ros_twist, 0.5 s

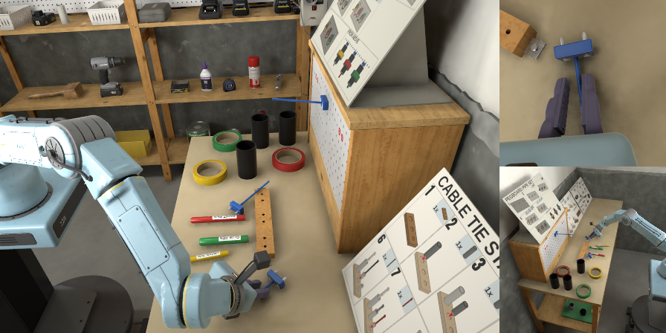R 702 -304 14, 61 50 -61, 63 -77 0, 16. Camera 705 -761 643, -2 82 -57, 100 -1 -5

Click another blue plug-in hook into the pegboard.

twist: {linear: {x: -0.002, y: 0.002, z: 0.000}, angular: {x: 0.00, y: 0.00, z: 0.00}}
gripper: {position: 0.000}
